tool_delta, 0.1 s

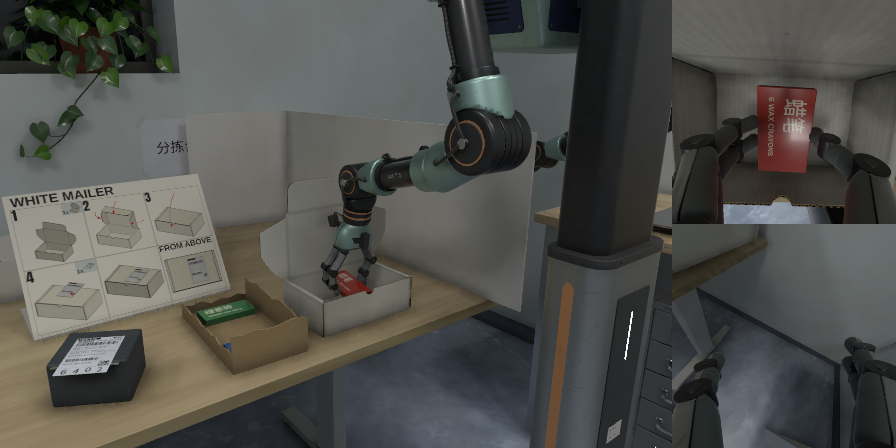R 433 343 1570, -51 58 63, 49 -41 77, 126, tips 0 -75 146, 12 74 147, -12 74 147. L 22 427 1069, -12 98 17, 81 0 58, 53, tips 0 35 145, 12 -34 147, -12 -34 147. Base. Camera 495, 0 27 96, 100 1 0

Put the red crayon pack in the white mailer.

R500500499500500500500t500500500i500500500m500500500 L496500524500498500485t500484497i500513498m500514498 B500500500
